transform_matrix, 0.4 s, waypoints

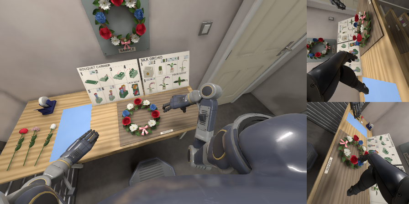R 364 -220 182, 16 -6 -99, 34 94 0, 96, tips 15 -12 123, 24 106 124, 6 106 125, -10 40 67, -22 39 60. L 324 290 135, 64 24 -73, -44 89 -9, 96, tips 15 12 123, 21 -106 124, 4 -106 125, -13 -107 122, -28 -104 102. Base. Head -15 55. Camera 101 -19 709, 55 -15 -82, -26 -97 0
right matrix: -0.926 0.342 0.159 0.364 0.337 0.940 -0.058 -0.220 -0.170 0.000 -0.985 0.182; gripper: 0.096; thumb: 0.015 -0.012 0.123; index: 0.024 0.106 0.124; middle: 0.006 0.106 0.125; ring: -0.010 0.040 0.067; little: -0.022 0.039 0.060
left matrix: -0.626 -0.440 0.643 0.324 -0.381 0.893 0.241 0.290 -0.680 -0.094 -0.727 0.135; gripper: 0.096; thumb: 0.015 0.012 0.123; index: 0.021 -0.106 0.124; middle: 0.004 -0.106 0.125; ring: -0.013 -0.107 0.122; little: -0.028 -0.104 0.102
base: 0.000 0.000 0.000
head: -0.263 0.960

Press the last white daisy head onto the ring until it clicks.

done
